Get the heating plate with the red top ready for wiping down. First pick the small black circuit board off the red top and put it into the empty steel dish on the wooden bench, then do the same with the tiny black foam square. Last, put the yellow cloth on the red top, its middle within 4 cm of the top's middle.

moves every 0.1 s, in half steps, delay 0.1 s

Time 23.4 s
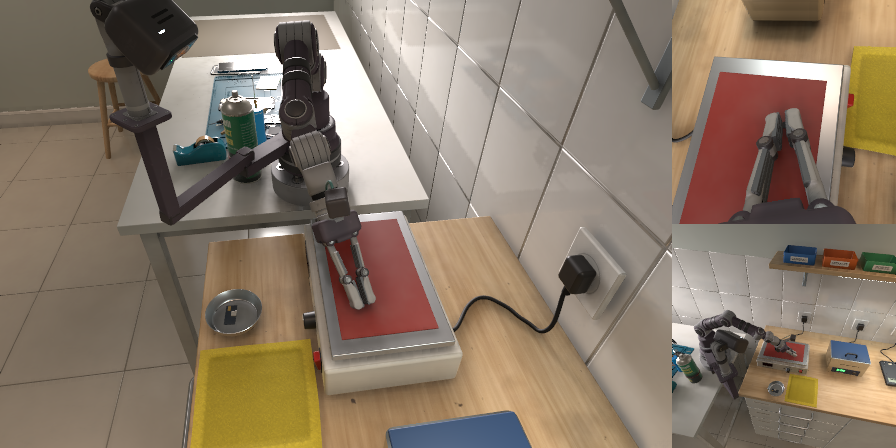C541 R509608339533575442413500451005e488555411

R429456511498524500500
R403466516500538500500
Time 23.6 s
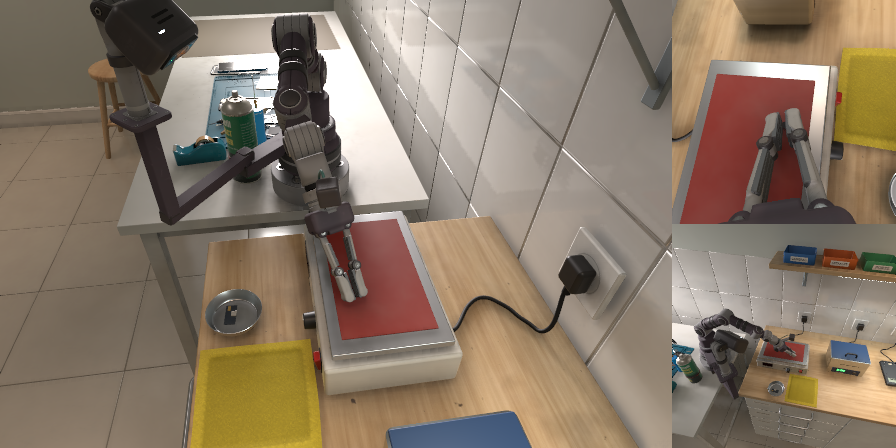C541 R504604340529575440410500456005e486552413

R383482520500550500500
R376498523500554500500
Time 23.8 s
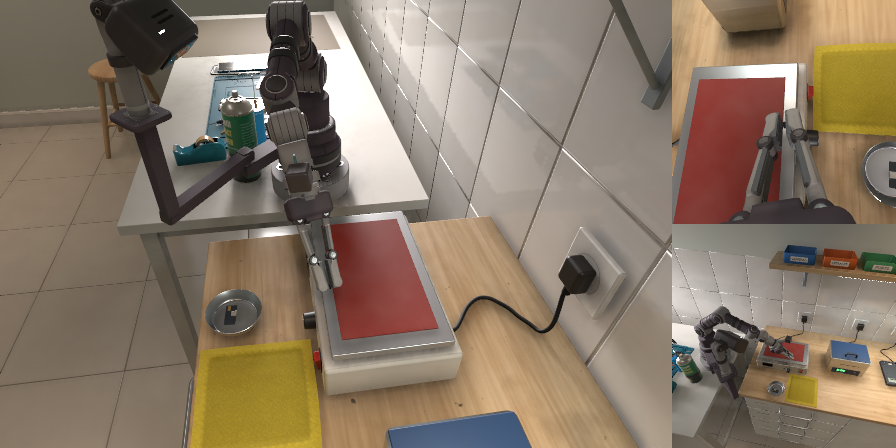C541 R494602342521574436405500469005e485549416

R376520523500552500500e487488513
R385542520500546500500
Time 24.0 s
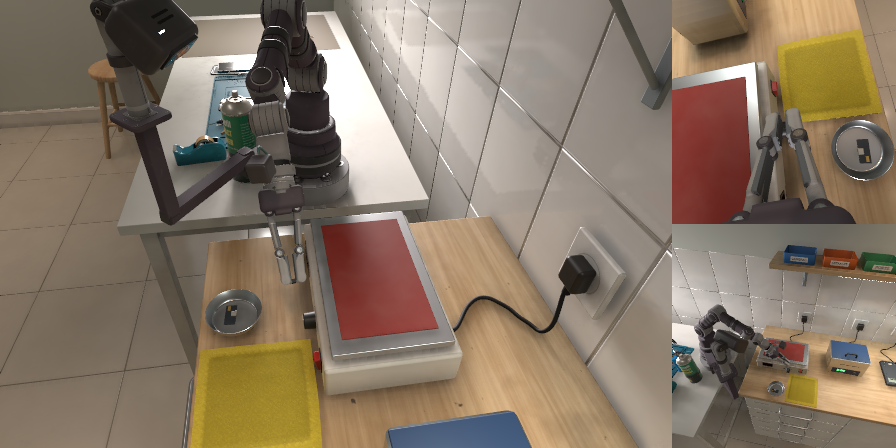C541 R483603344510574434401500485005e483547418

R409566515500534502500
R433580511500520502500
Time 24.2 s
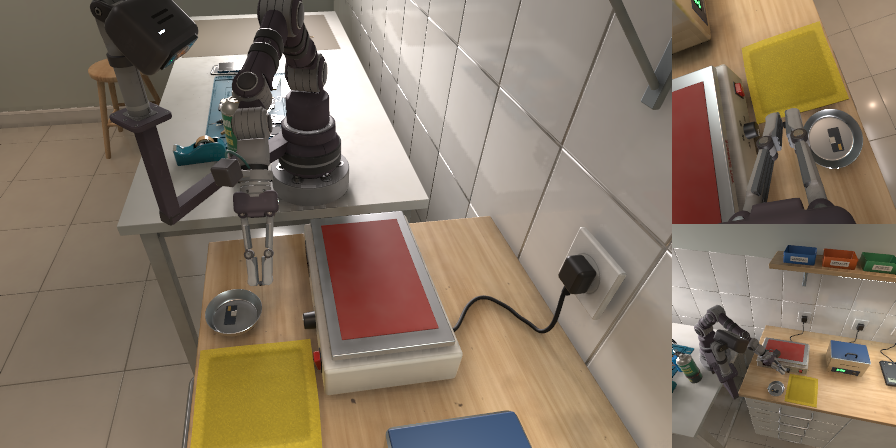C541 R474608345502574433400500497005e482548417

R457578508e489536471
R474564505500504500500e495534474
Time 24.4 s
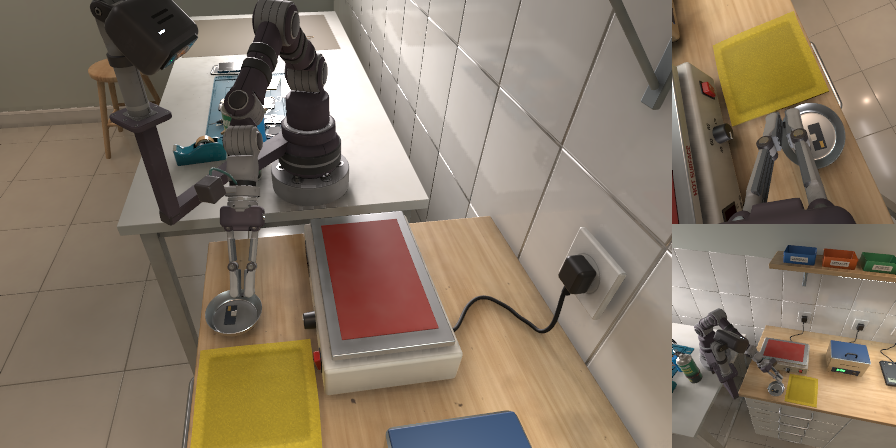C541 R469615346500574433400500500005e480552414

R486540503
hold
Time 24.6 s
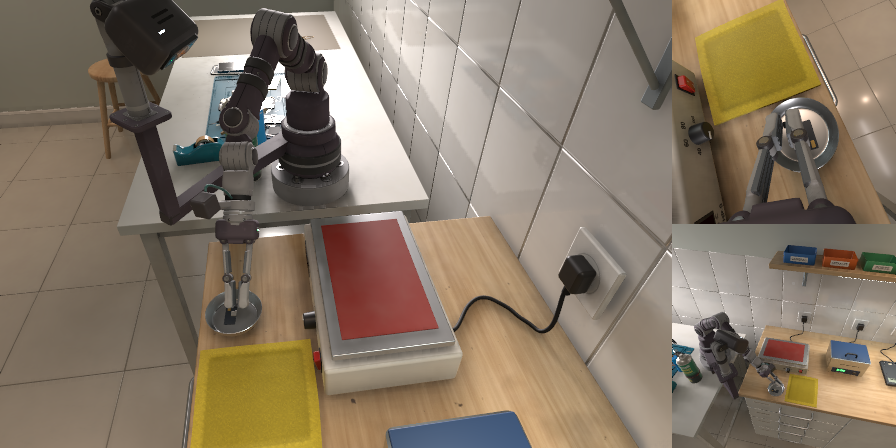C541 R468620346499574433400500501005e480554412

hold
hold
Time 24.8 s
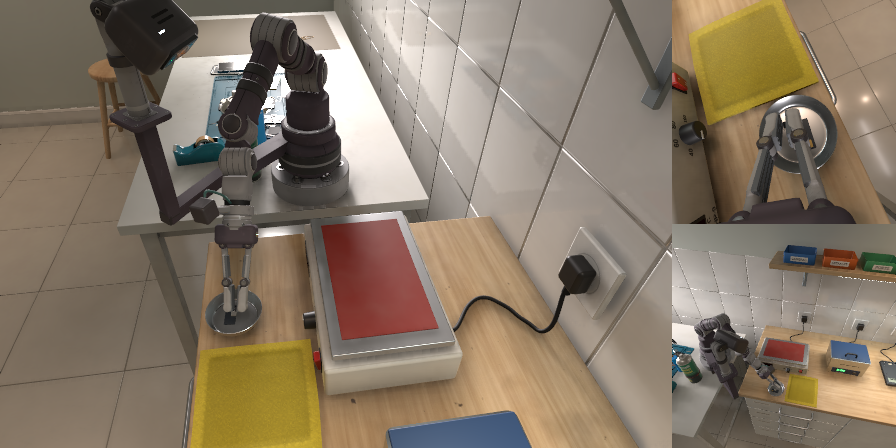C541 R468620346499574433400500501005e480554412

hold
R502510498
R502520500
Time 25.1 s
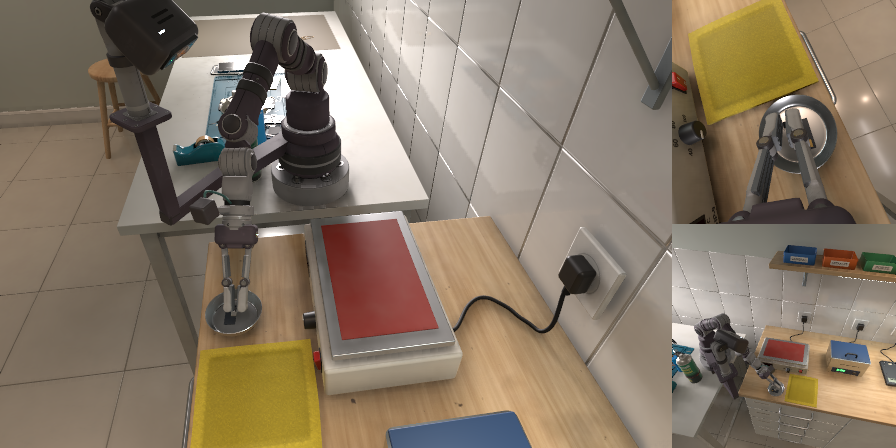C541 R468621346499574433400500501005e480554412

R500526500
R500526500
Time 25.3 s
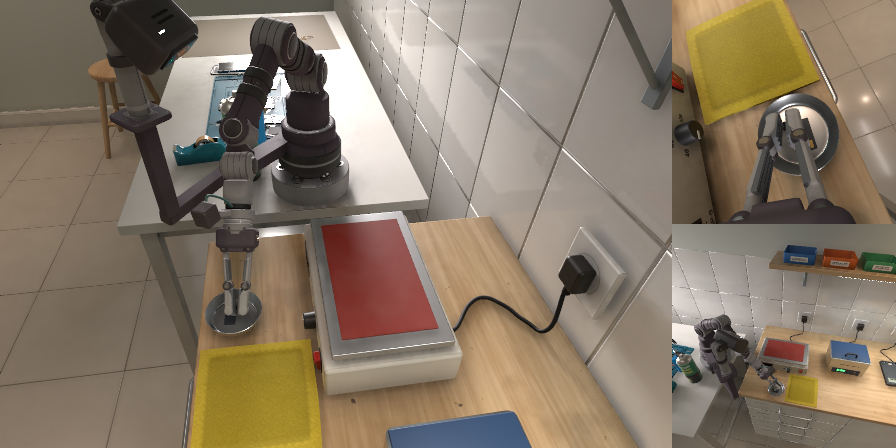C541 R468623346499574433400500501005e480556411

R500522500
R500516500
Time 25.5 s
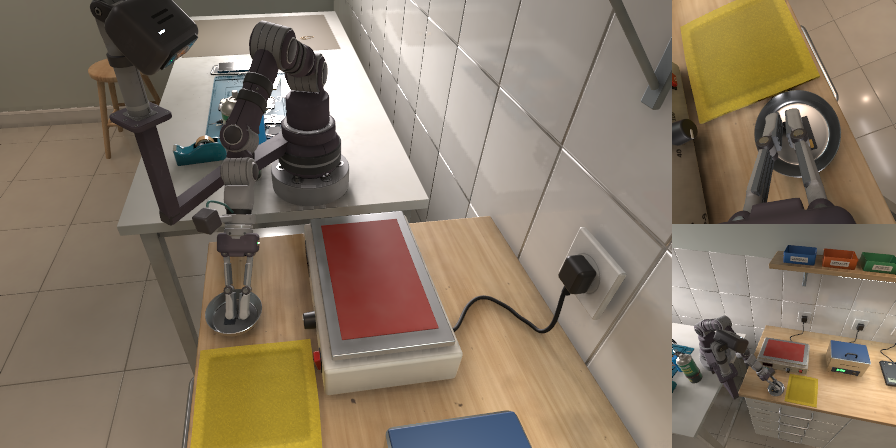C541 R468625346499574433400500501005e480557410

hold
R500504500500500500506
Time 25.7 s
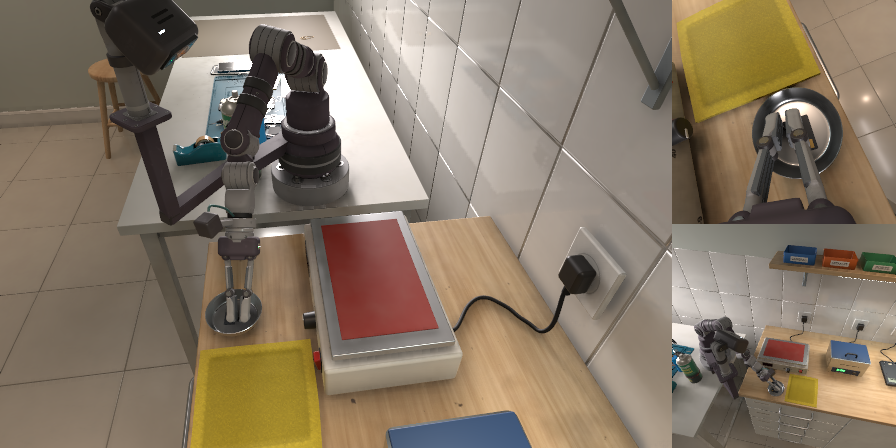C541 R468626346499574433400500501005e479558410

hold
hold
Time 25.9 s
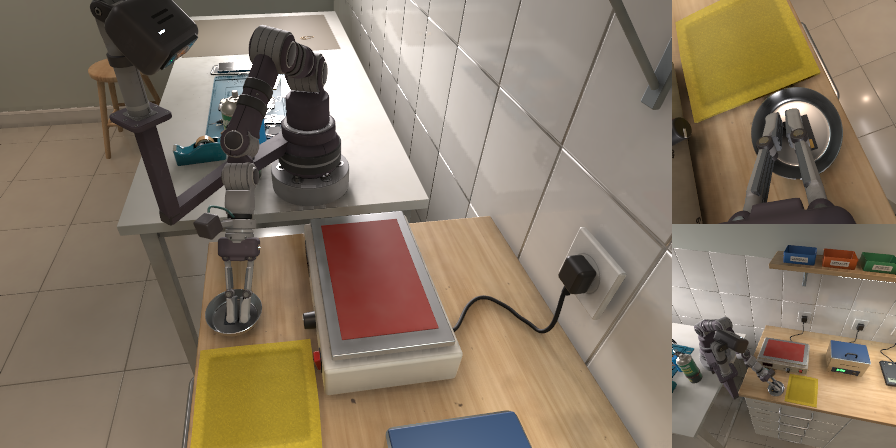C541 R468626346499574433400500501006e479558410

hold
hold
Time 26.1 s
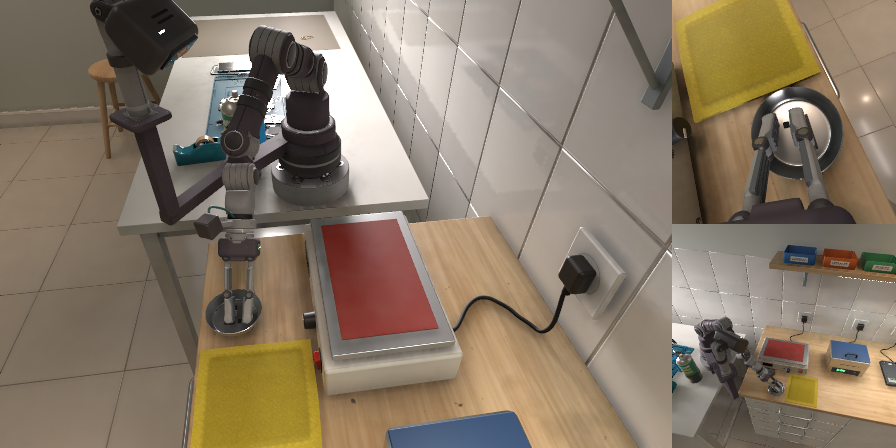C541 R468626346499574433400500501012e479558410

hold
R502480496498498500500
R505462489498496500532
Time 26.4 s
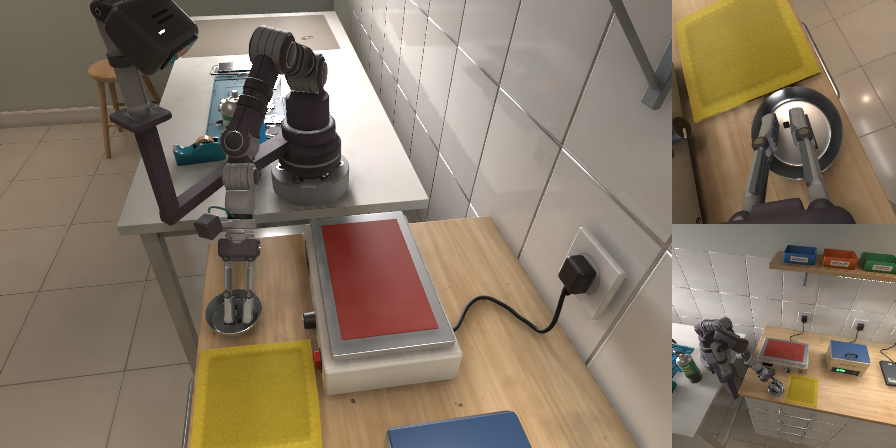C541 R468625346499574433400500501012e479557410

R517460468496486500500
R527474445496478500500
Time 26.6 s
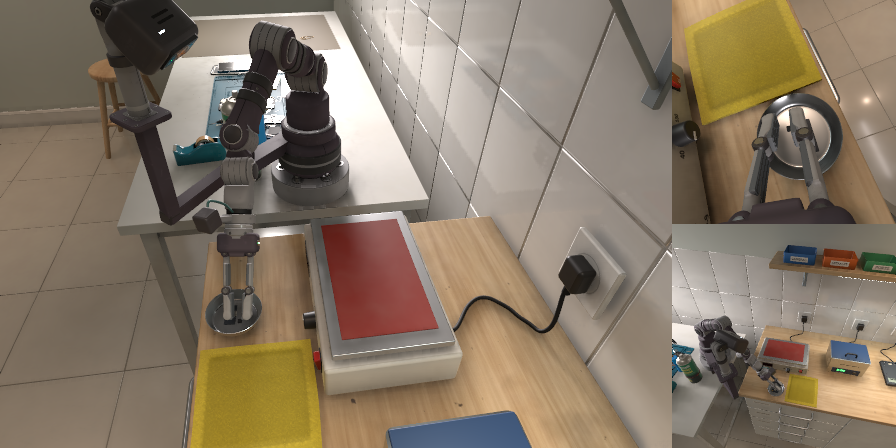C541 R469621344501574432400500498016e480556411

R531498433496474500500
R531516433496476500500
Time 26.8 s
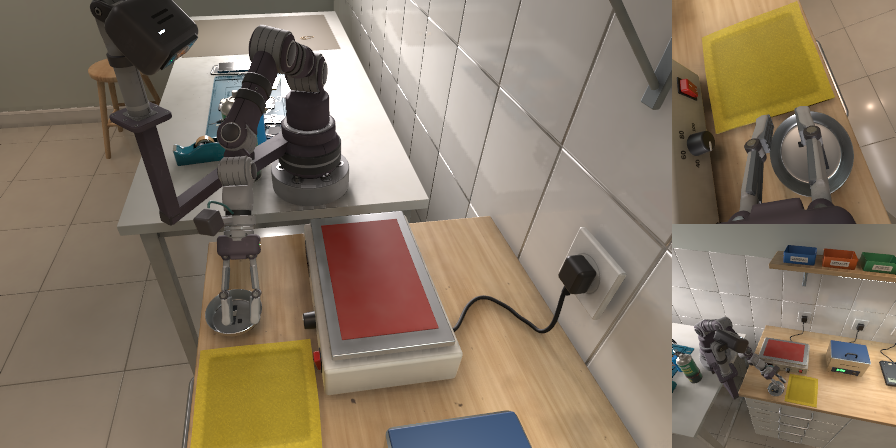C541 R472621338506573432400499490032e479560409

R523528449498484500500
R515532464498490498500
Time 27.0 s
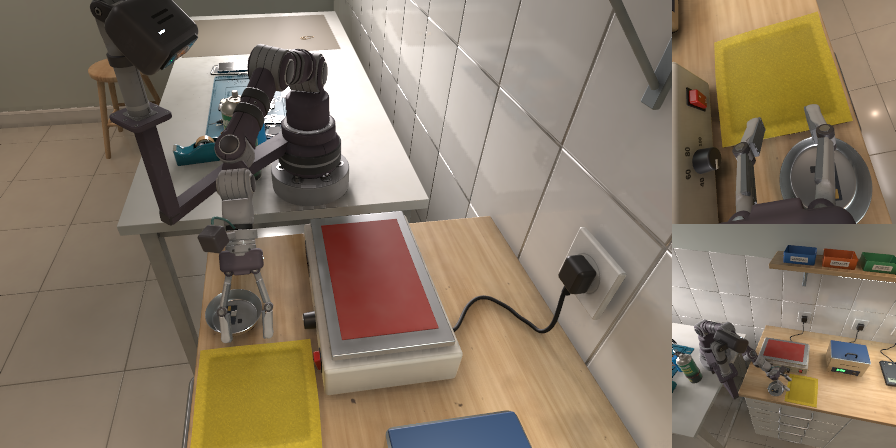C541 R474623333510572432401499484044e478566406

R506524481
hold
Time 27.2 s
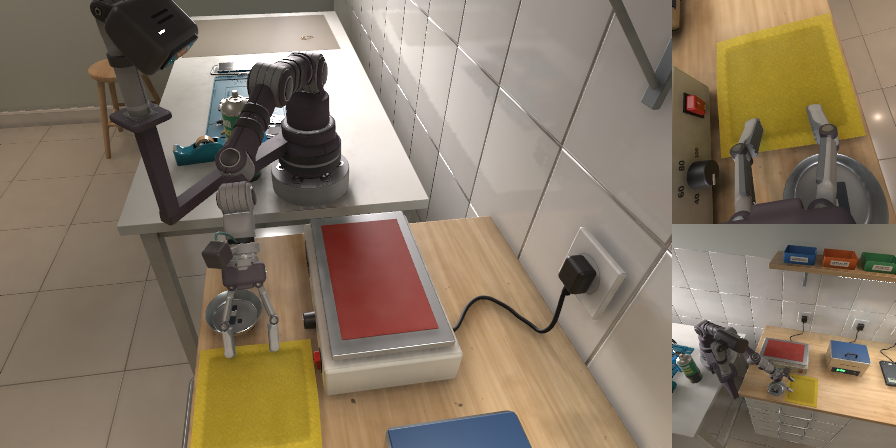C541 R475625331512572432402500482044e478571405

hold
hold
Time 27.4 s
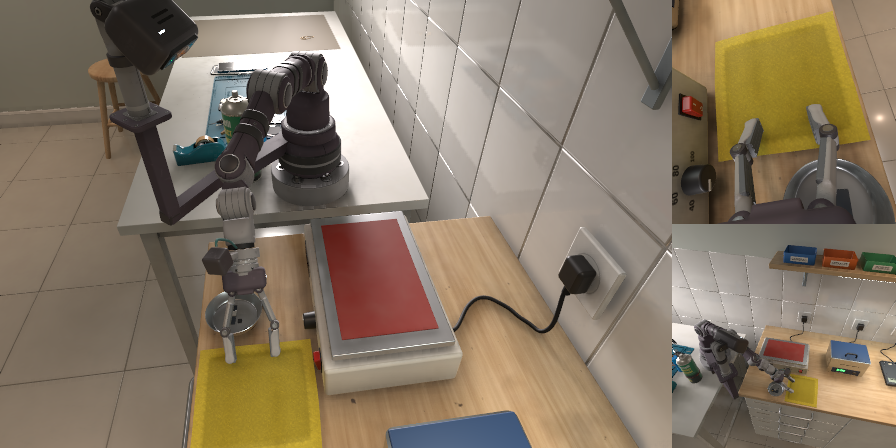C541 R475626331512572432402500482044e478571405

hold
R498504502500502502500
R498512504502504502500
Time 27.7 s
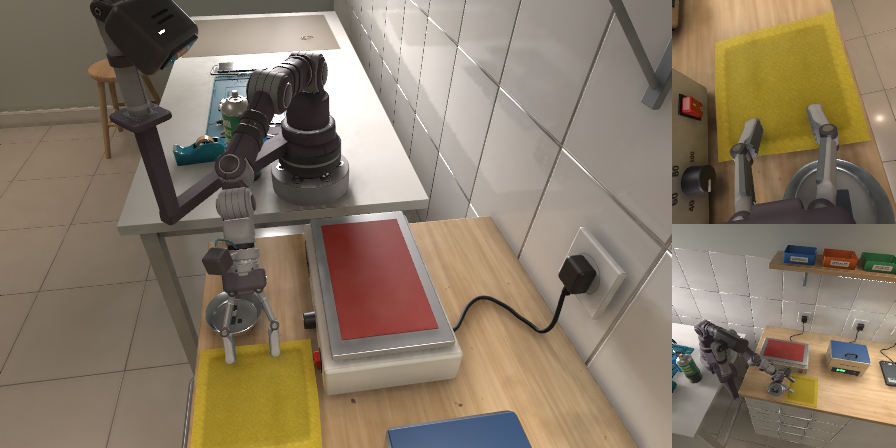C541 R475626331512572432402500483044e478571405

R497516506
R498514504504502500500
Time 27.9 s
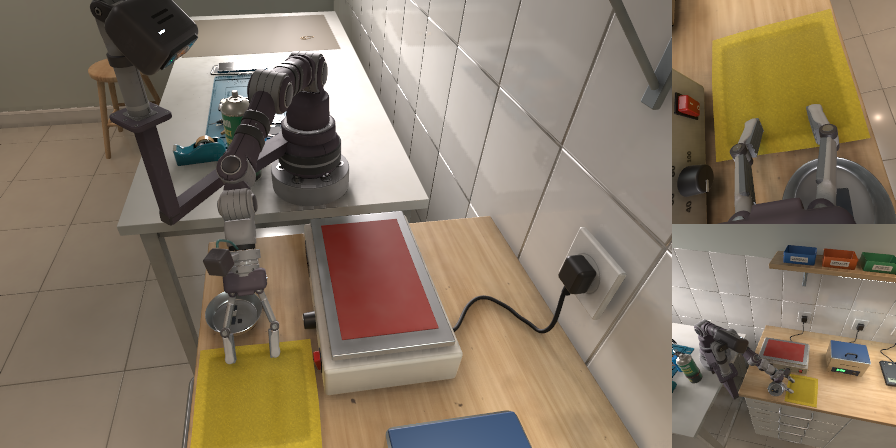C541 R475627331511572432401499484044e478571405

R498510502
R500508500
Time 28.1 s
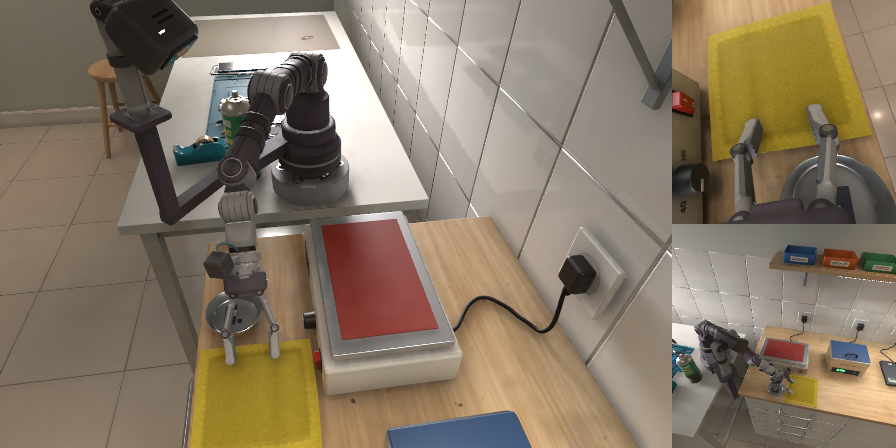C541 R475628331511573433401500484044e478572405

R500506500500500500490
R500506500500500500490
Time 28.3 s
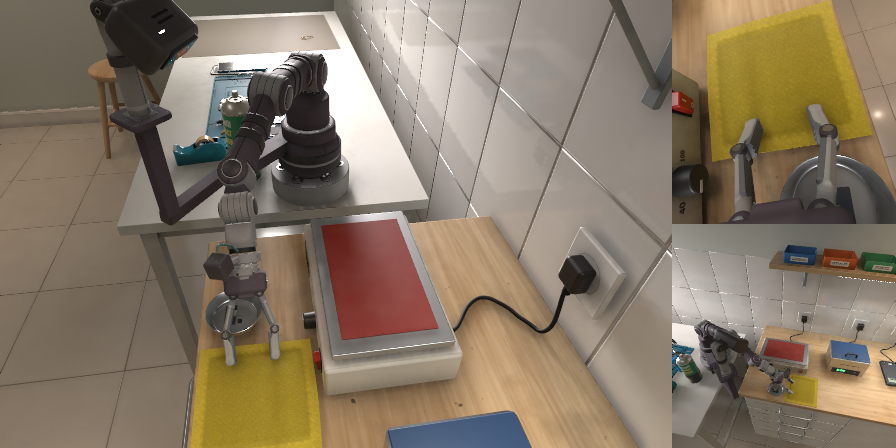C541 R475628331511573432401500484044e478572405

R500504500500500500490
hold
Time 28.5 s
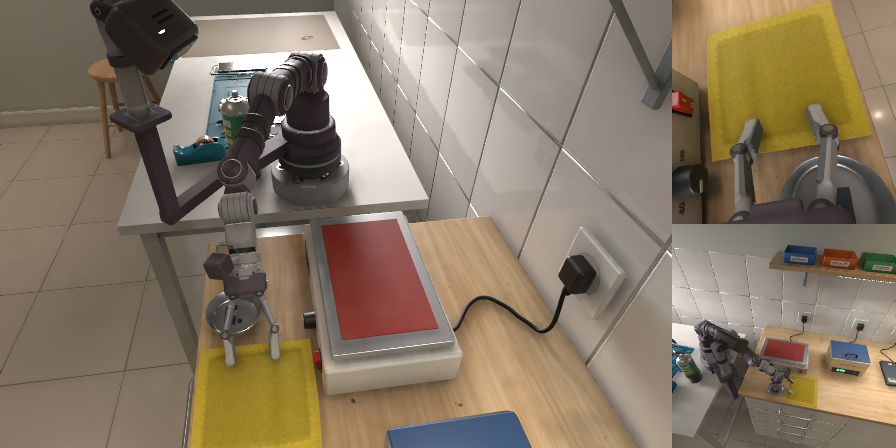C541 R475628331511573432401500484044e478572405

hold
hold
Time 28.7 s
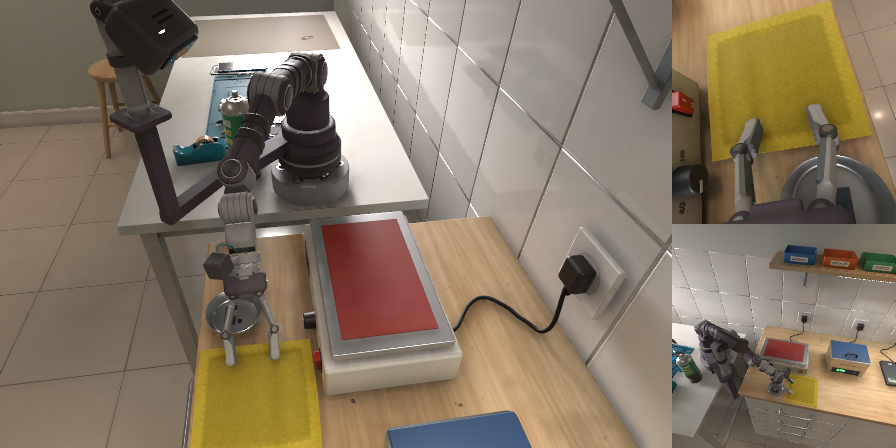C541 R475628331511573432401500484040e478572405

R500506502502500500490
R500506502502500500490
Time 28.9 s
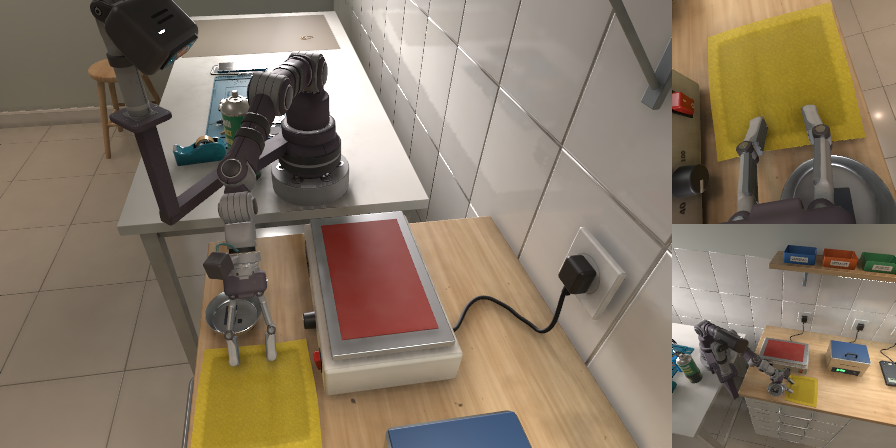C541 R475628331511573432401500484035e478572405

R500506502502500500490
R500504502502500502490
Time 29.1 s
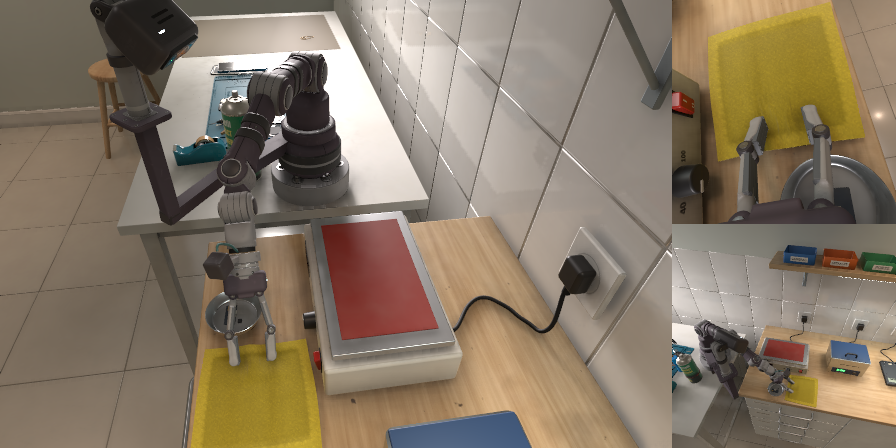C541 R475628331511573432401500484030e478572405

R500506500500500502490
R500506500500500500490
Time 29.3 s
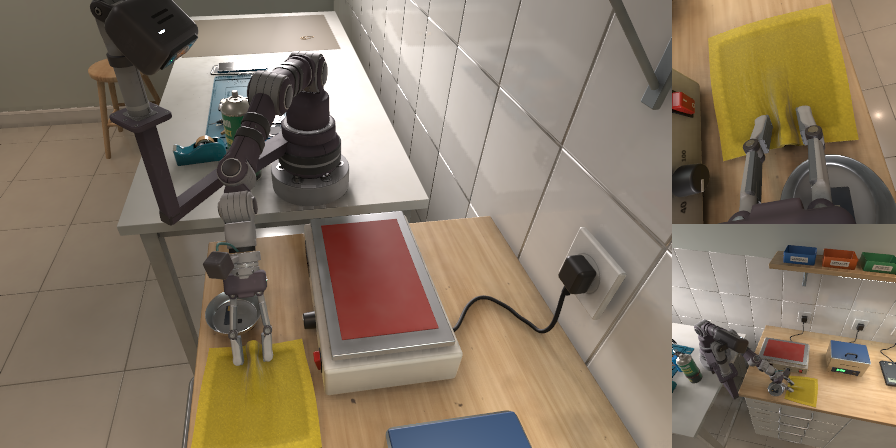C541 R475628331511573432401499484022e478572405

R500506502502500500490
R498506502502502500492
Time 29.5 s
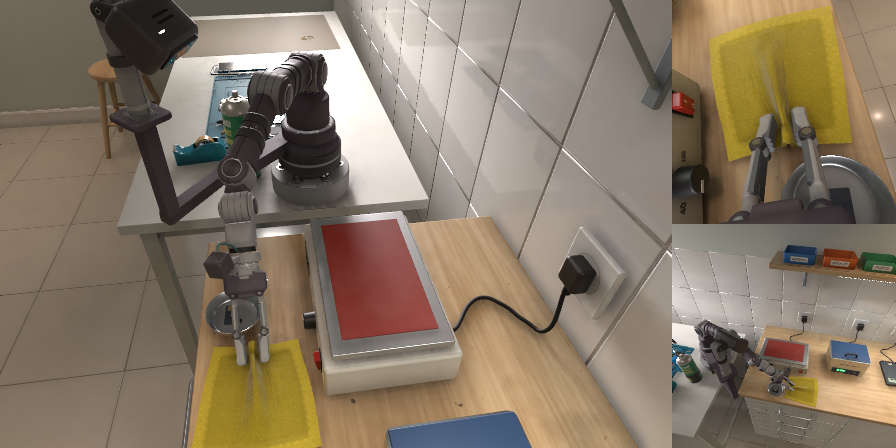C541 R475628331511573432401500484013e478572405

R500504502502502500494
hold
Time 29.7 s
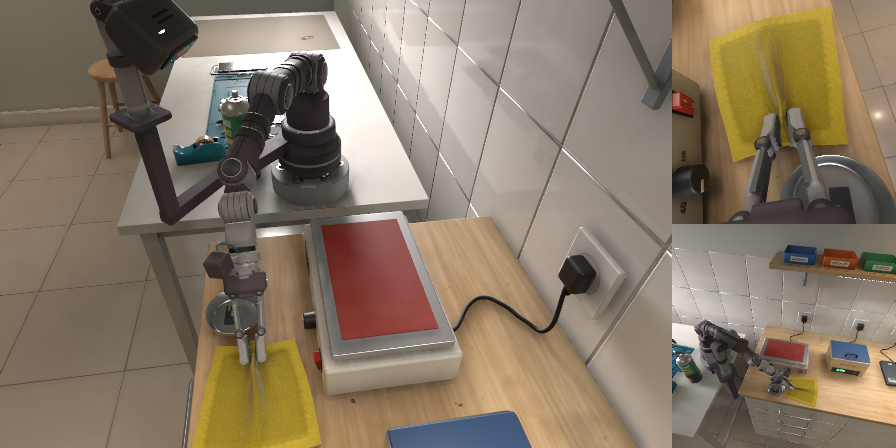C541 R474628331510573432401500485006e478572405

R500506500
hold
hold
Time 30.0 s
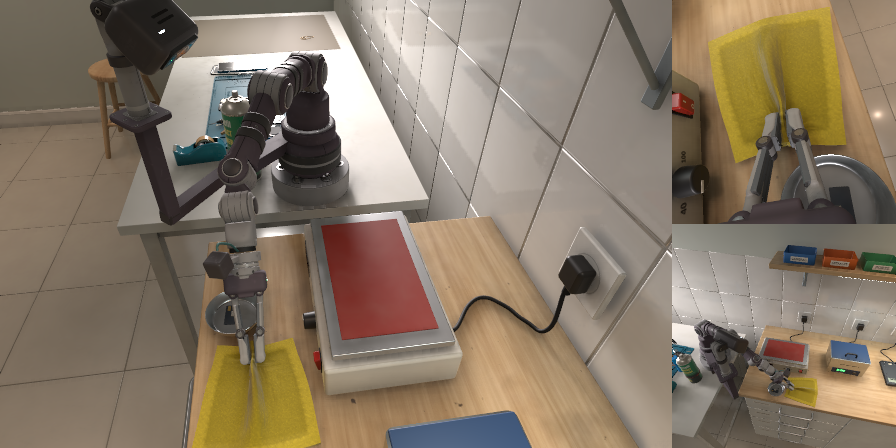C541 R474628331510573432401500485006e478572405

R500504502
hold
hold
R500506500
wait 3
R500504502
hold
hold
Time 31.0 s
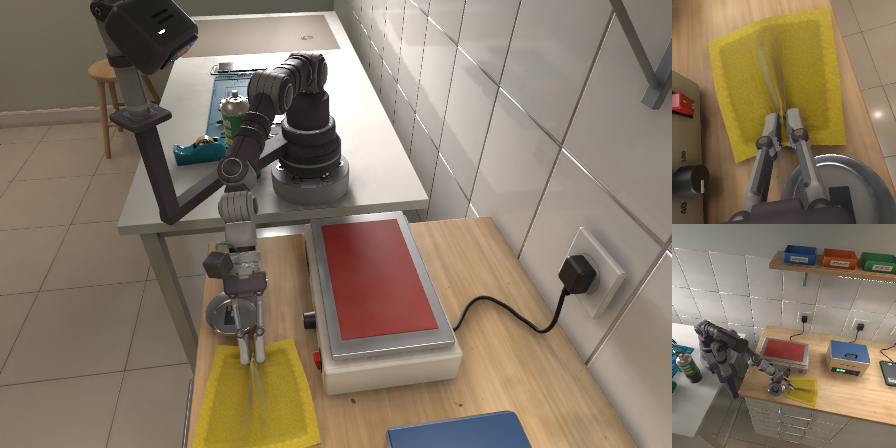C541 R474628331510573432401500485006e478572405

R500506500
hold
hold
R500504502
hold
hold
R500506500
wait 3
R500504502
hold
hold
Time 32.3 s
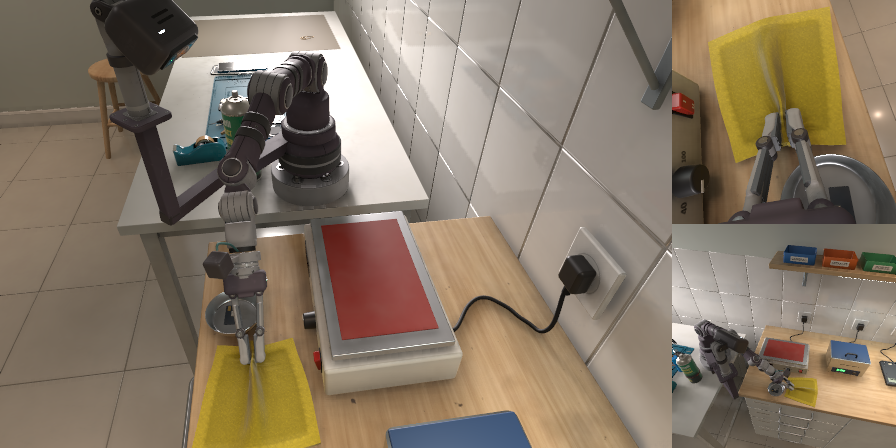C541 R474628331510573432401500485006e478572405

R500506500
hold
hold
R500504502
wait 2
R500506500500500500490
hold
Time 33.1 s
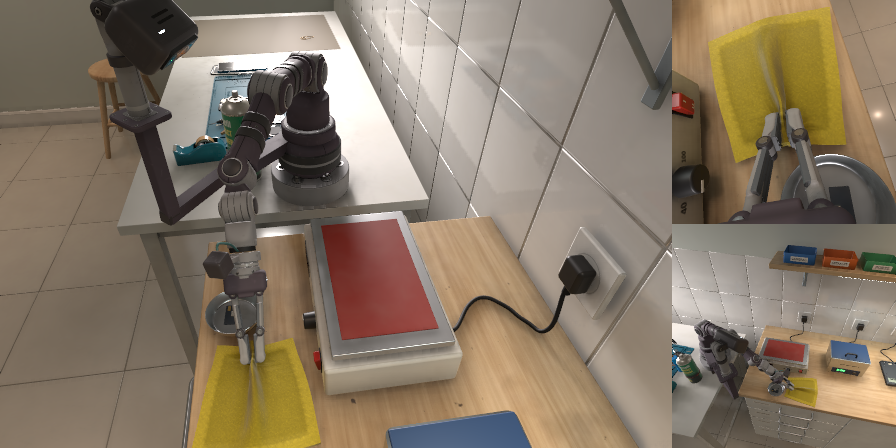C541 R474628331510573432401500485006e478572405

hold
hold
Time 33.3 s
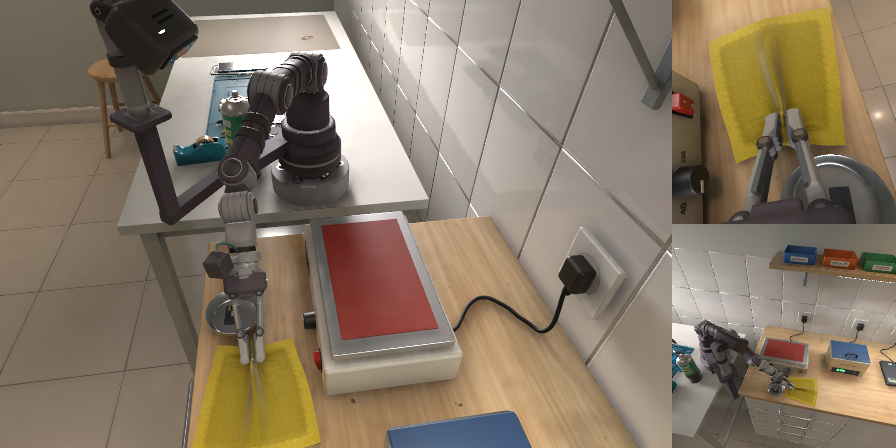C541 R474628331510572432401500485005e478572405

hold
hold
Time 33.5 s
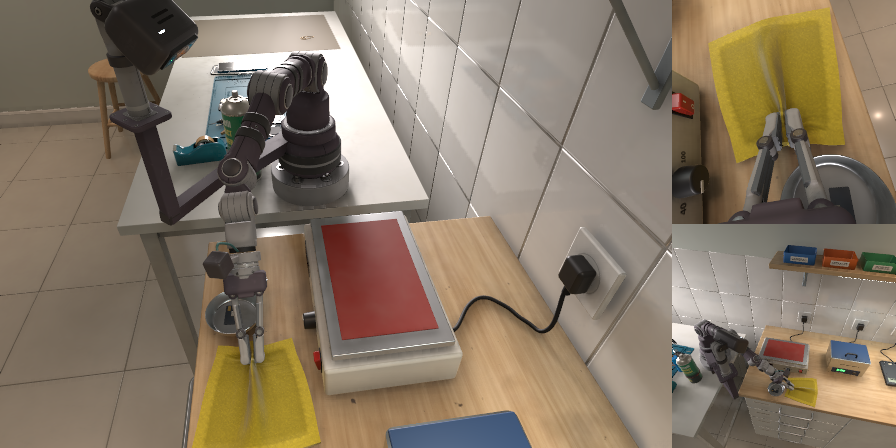C541 R474628331510572432401500485005e478572405

R506468501498500500500
R514432501492498499500
R522392500486498497500
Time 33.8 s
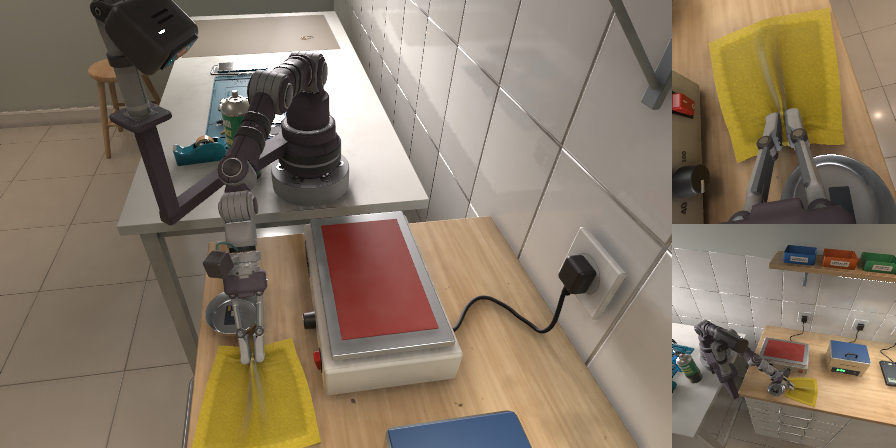C541 R475625332510572431401500485005e478568406

R526370501482498498500
R530356501481498496500
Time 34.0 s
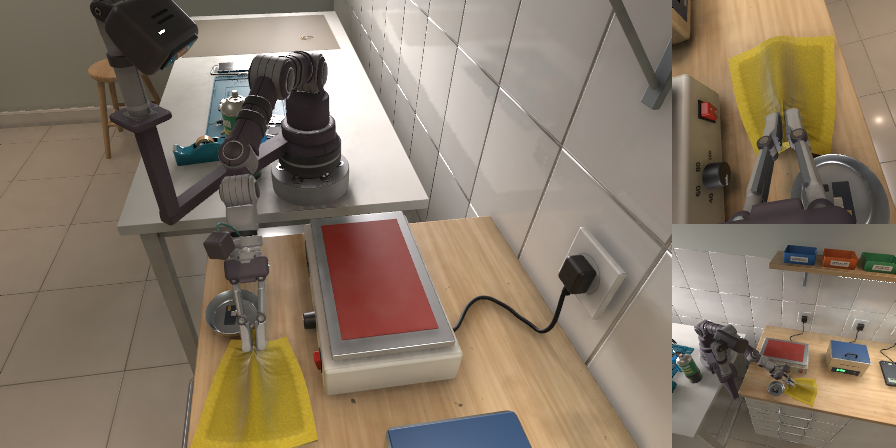C541 R477615331511569428401500484005e480561408

R532352503481498496500
R543354504481496496500
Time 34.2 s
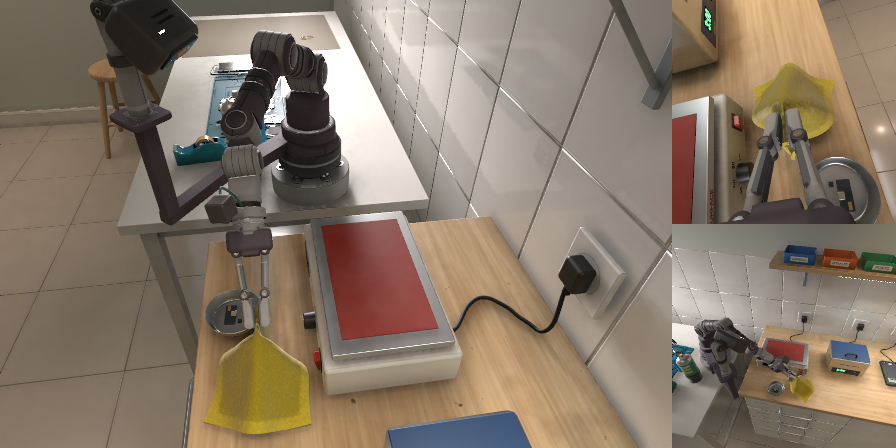C541 R479603332512564425401500484005e481554412

R557362508484496498500
R584384516492490499500
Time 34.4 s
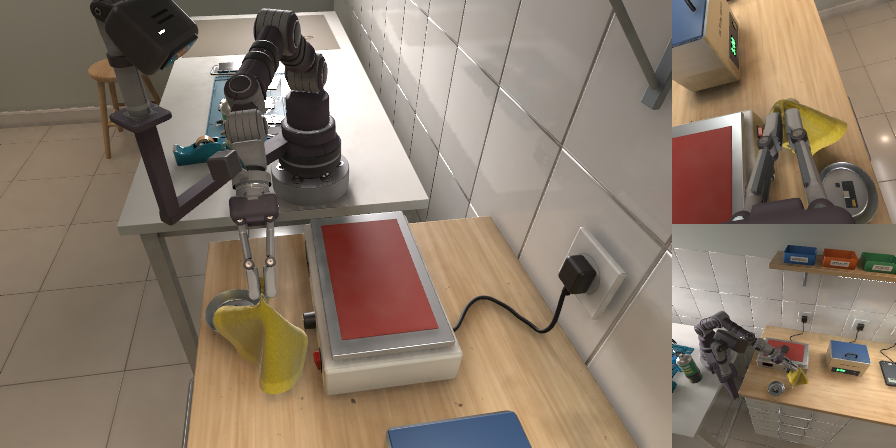C541 R483590332514560421401500483005e483549416

R609410521498484500500
R629442527506476501500
